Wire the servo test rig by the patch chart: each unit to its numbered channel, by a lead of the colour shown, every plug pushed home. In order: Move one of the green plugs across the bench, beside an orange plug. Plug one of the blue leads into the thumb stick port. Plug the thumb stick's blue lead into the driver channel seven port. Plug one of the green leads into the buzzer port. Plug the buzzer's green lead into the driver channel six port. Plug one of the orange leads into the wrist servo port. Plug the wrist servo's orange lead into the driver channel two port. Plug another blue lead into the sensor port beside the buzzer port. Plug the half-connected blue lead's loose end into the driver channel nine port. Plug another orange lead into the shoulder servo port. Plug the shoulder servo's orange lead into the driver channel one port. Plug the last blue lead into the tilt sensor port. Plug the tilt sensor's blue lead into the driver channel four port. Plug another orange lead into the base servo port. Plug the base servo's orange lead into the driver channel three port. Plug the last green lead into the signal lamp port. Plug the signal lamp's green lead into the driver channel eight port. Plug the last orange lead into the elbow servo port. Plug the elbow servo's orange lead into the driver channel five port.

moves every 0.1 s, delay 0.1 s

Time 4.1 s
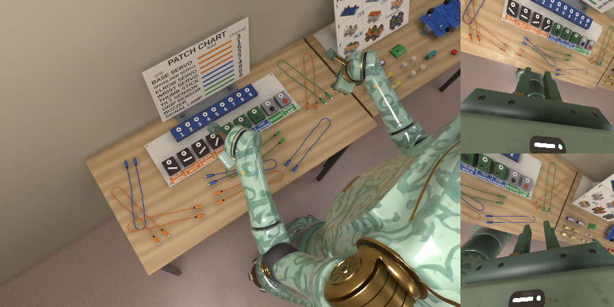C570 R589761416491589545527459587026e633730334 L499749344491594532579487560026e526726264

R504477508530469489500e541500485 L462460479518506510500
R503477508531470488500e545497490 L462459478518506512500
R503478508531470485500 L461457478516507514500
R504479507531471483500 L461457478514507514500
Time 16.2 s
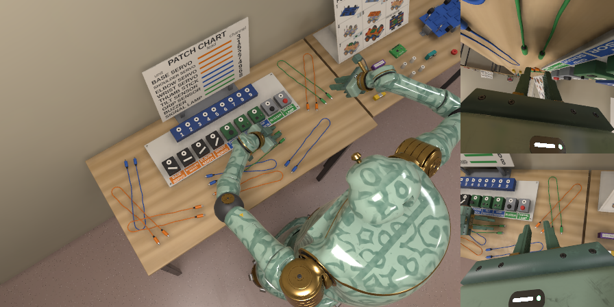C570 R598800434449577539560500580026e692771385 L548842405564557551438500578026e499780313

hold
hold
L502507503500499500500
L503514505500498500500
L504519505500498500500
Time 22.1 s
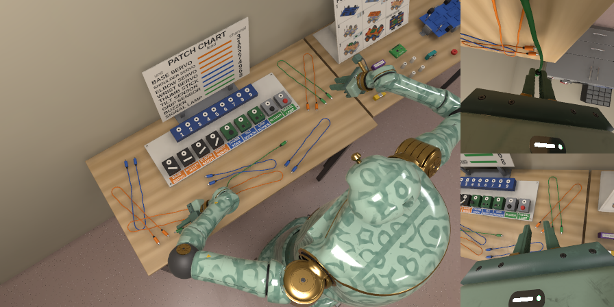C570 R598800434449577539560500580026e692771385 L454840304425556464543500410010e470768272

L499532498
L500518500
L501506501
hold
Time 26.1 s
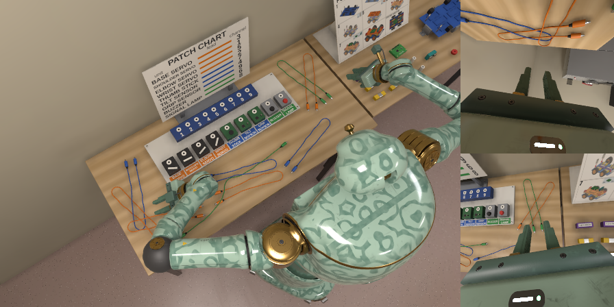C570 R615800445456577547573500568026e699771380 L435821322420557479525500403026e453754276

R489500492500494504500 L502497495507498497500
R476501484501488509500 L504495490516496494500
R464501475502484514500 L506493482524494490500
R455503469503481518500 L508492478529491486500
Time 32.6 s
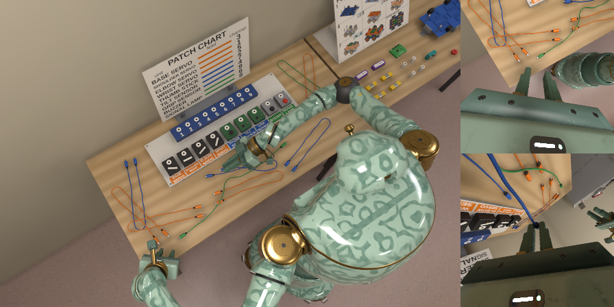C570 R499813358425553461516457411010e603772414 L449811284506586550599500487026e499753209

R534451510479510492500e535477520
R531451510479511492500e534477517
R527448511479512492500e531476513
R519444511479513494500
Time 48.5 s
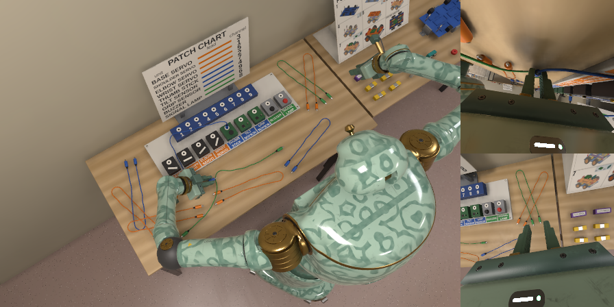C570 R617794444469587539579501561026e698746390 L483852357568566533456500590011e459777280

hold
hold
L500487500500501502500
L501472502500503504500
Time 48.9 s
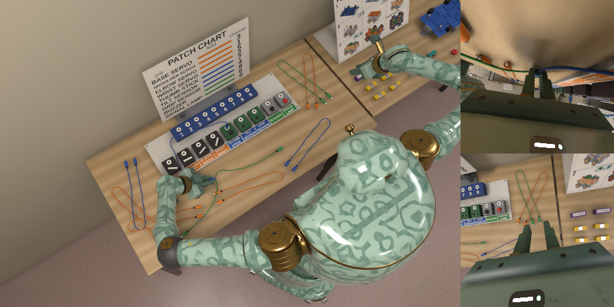C570 R617794444469587539579501561026e698746390 L483851357568566533457500590011e458775280

L502460509504509509500
L504455518509516513500
L506456526512521517500
L507461533513523520500
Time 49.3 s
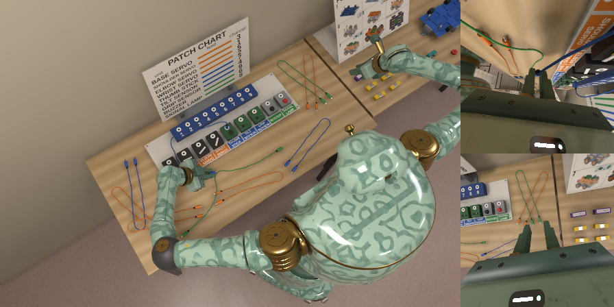C570 R617794444469587539579501561026e698746390 L484834363562573529473486595011e455767281

L508465538514522521500
L509467542515521521500
L510470545515520521500
L511472548515518522500
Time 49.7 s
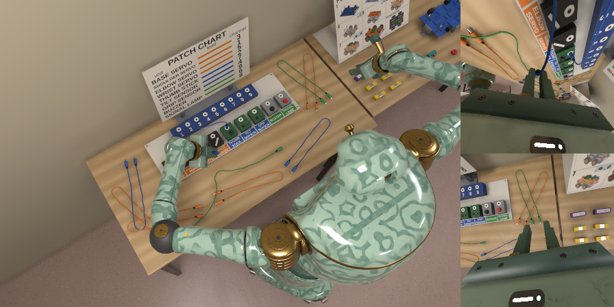C570 R616794444469587539579500561026e698746390 L488820379547584527512463592011e456762296

L512476551514517523500
L513479553514515523500
L513482555514513523500e517488546
L513485556514512524500
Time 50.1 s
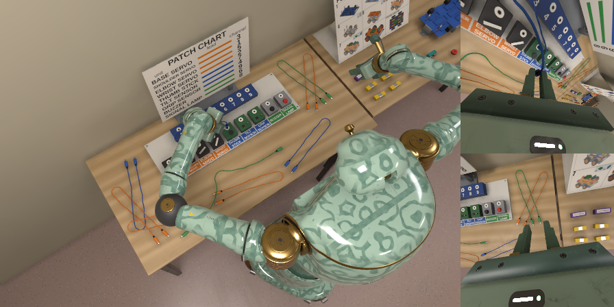C570 R616794445469587539579500561026e698746390 L493810402525590536548456576011e462757315

L514490558513510524500
L515494558512508524500
L514503557511506524500
L512514553510504525500
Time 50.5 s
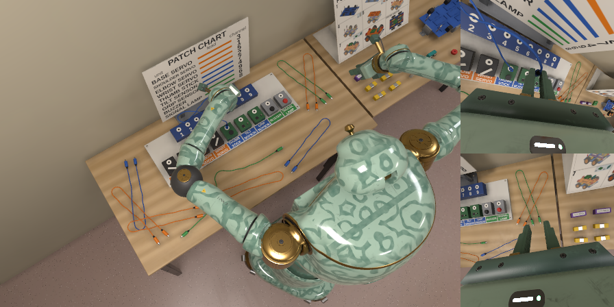C570 R616794445469587539579500561026e698746390 L499806427500587550572465560011e475755334

L509531540506503525500
L506544526502503524500
L503550512500502520500e535523519
L500549503499501516500
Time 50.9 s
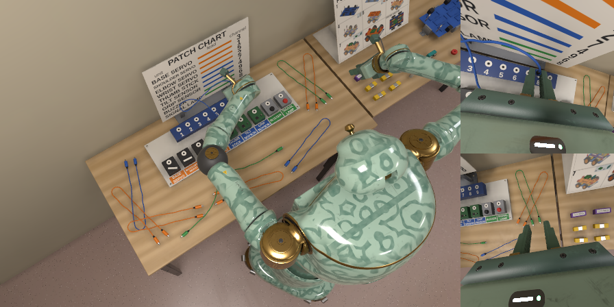C570 R617794445469587539579500561026e698746390 L503820442473579556583490554011e493763347

L499540499499501509500
L500530497500500504500
L500517497500499501500
L500507498
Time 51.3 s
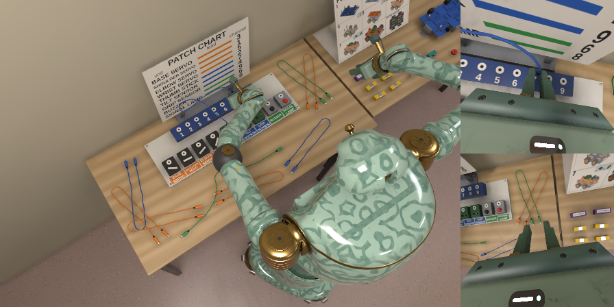C570 R616794445469587539579501561026e698746390 L503835442464575555584500554011e499770348

hold
hold
hold
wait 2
L498503500
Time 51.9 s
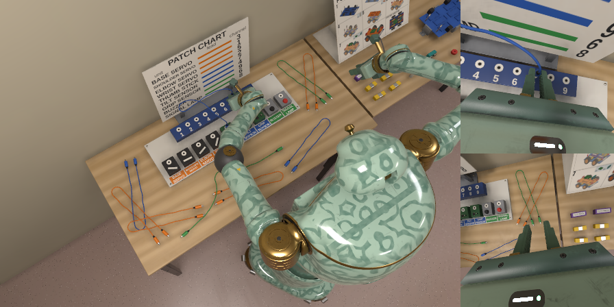C570 R617794445469587539579501561026e698746390 L503836442464575555584500554011e499771348

L496506500
L497508500
L499508500
L500508500
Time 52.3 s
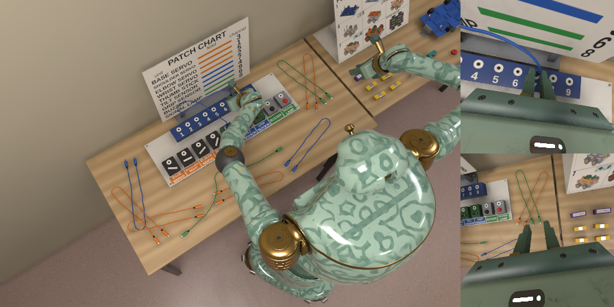C570 R616794445469587539579501561026e698746390 L502839443464575555584500554011e501772348

L500509499
L500511499500500499500
L500512500
L500511500
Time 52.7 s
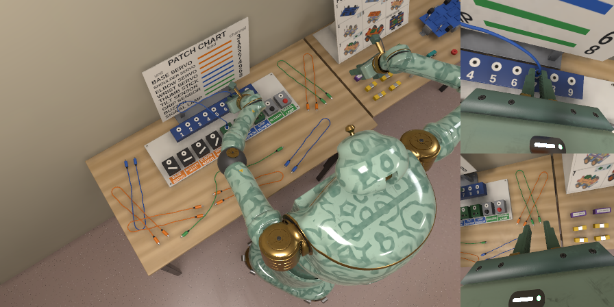C570 R617794444469587539579501561026e698746390 L502842442464575556584500554011e502774348

hold
hold
L500502499
L500499499
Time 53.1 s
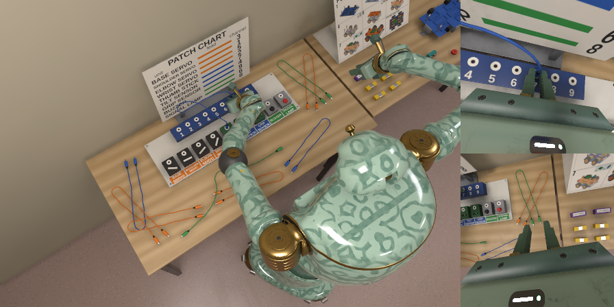C570 R617794444469587539579501561026e698746390 L502842443464575556584500554011e502774348

L500498499
hold
hold
hold
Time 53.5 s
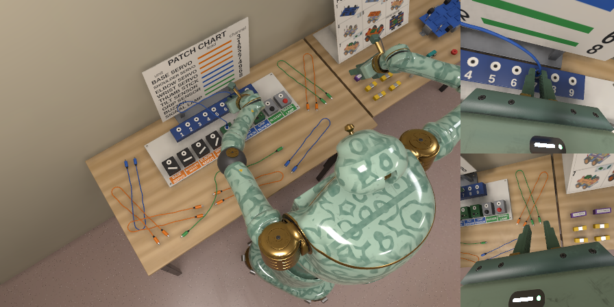C570 R617794445469587539579501561026e698746390 L502842443465576555584499554011e502774348

hold
L500498499500500500515
hold
hold
hold
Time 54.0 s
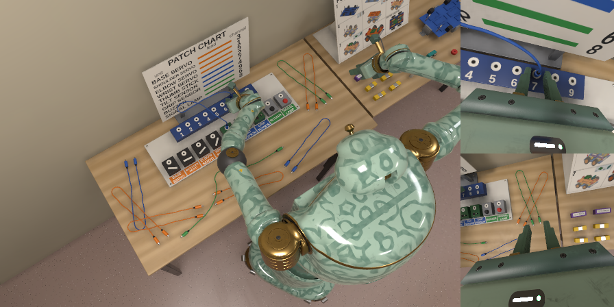C570 R617794444469587539579501561026e698746390 L502842442465576555584499554026e502774348

L502493496
L506481488e481486496
L508469478e470478491
L509460468e464475486
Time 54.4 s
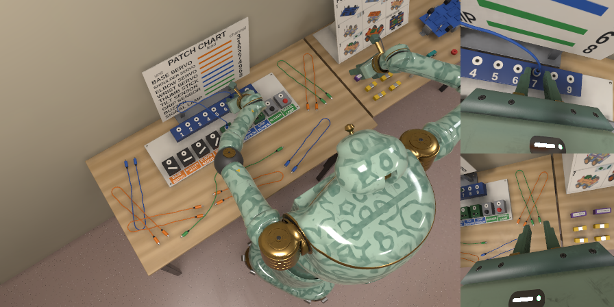C570 R617794445469587539579501561026e698746390 L503836439465576555584499554026e494769346

L507456460e462474482
L503457455e463474478
L499462450498501502500e467474477
L494468446494502504500
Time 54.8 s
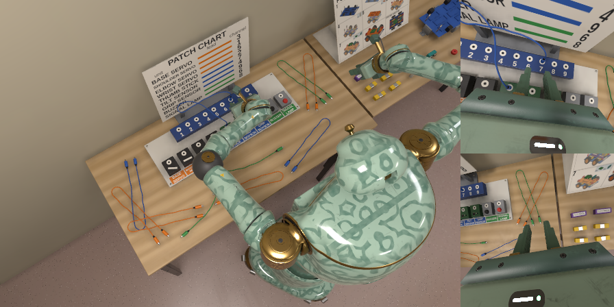C570 R616794445469587539579501561026e698746390 L506818422465575556584499554026e478758337

L490474442489503507500
L486480440485506511500
L483486439480508514500
L481492439476510515500
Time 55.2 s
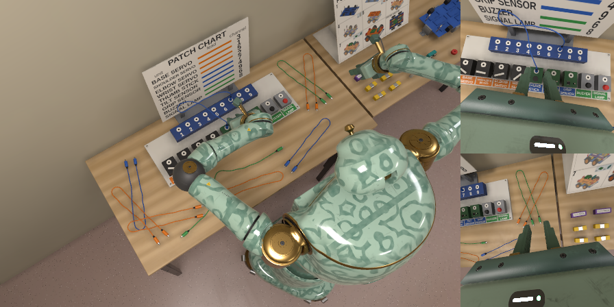C570 R616794445469587539579501561026e698746390 L501808397459579547587518546026e468747327

L480497440472511515500
L479501442470512514500
L478505443468512513500
L477508444467512511500
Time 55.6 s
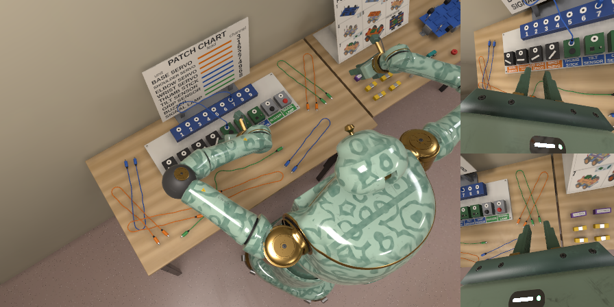C570 R617794444469587539579501561026e698746390 L493807373448582523586549516026e465738320

L477511445465513509500
L477513447464513507500
L477516448464513504500
L477518449465512502500
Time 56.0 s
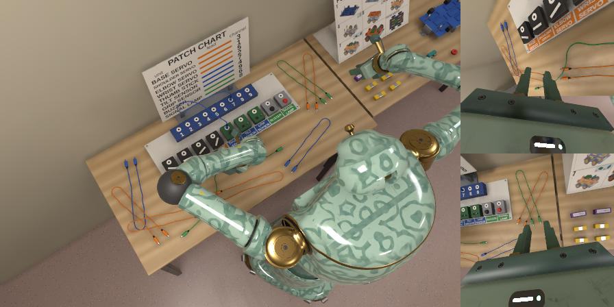C570 R617794444469587539579501561026e698746390 L483812350440579493578557472026e463737316

L477521449465511500500e493516489
L478523451465510498500e493522489
L478526451466509496500
L477529452468508495500
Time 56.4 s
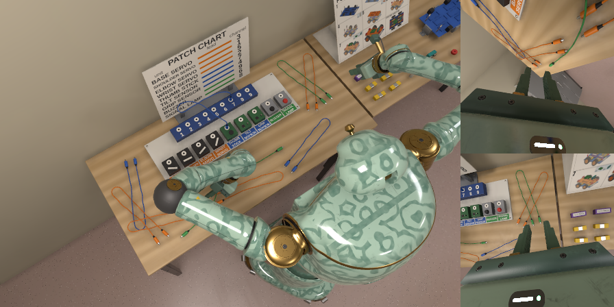C570 R617794444469587539579501561026e698746390 L473822329437570465570532437026e459745311

L478531456473506495500
L480533460480504495500
L485530469488503496500
L490525480e498523482
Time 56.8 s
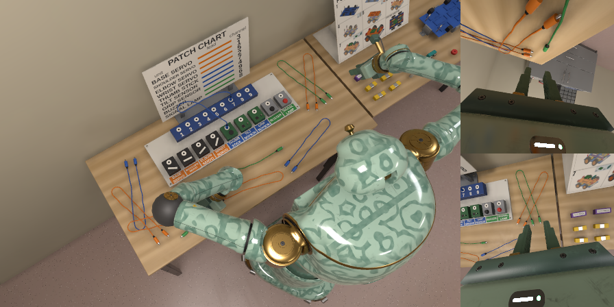C570 R616794444469587539579501561026e698746390 L463836311438558447566502425026e457757303

L495517490
L498508496500500500500
hold
hold
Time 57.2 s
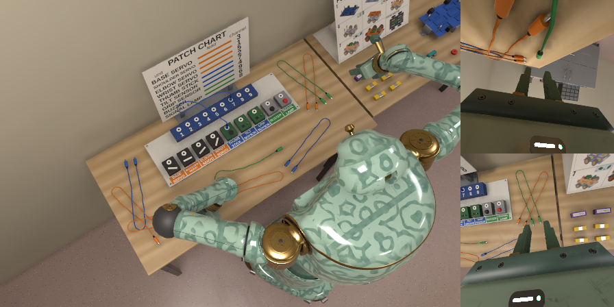C570 R617794444469587539579501561026e698746390 L461842307438557446565499424026e457761300

hold
hold
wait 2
L496506497
L493514494e500514488
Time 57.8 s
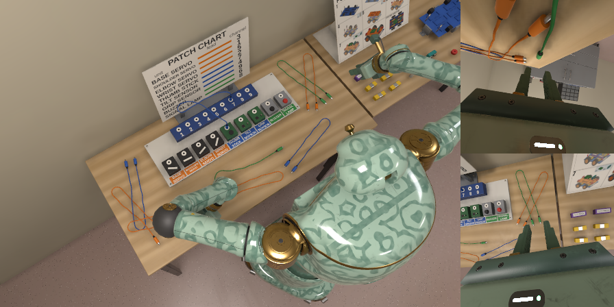C570 R617794445469587539579501561026e698746390 L461843307438558446565500424026e457762300

L493519494e501521485
L495521495501500501500e503520490
L497517497
L498512498
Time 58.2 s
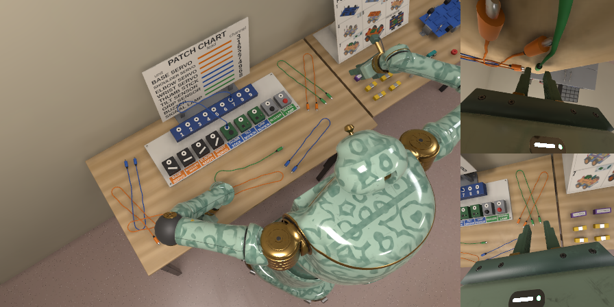C570 R616794444469587539579501561026e698746390 L458851305438557446566500425026e458769296

L499506499
hold
hold
L499501500500500499474
L499500500
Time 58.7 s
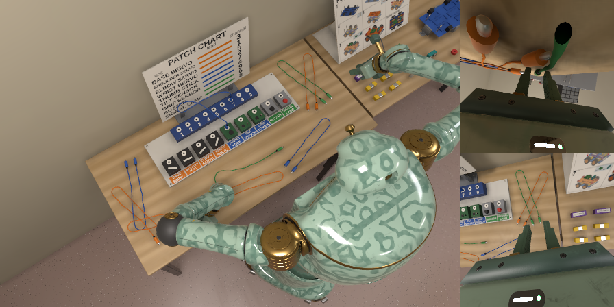C570 R617794444469587539579501561026e698746390 L458852305438557446566500425026e458770296

hold
hold
hold
hold
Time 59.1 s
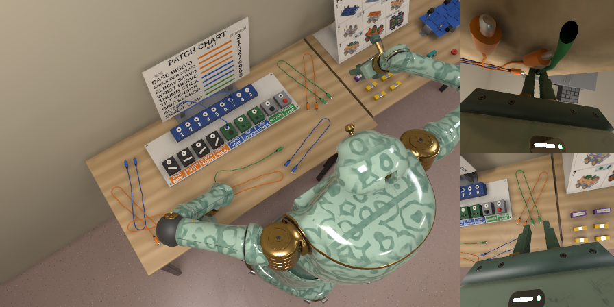C570 R617794444469587539579501561026e698746390 L458852305438557446566500424011e458770295

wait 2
L500489499503496499500
L502477501506491497500
L506466509511488496500
L512460519515488495500
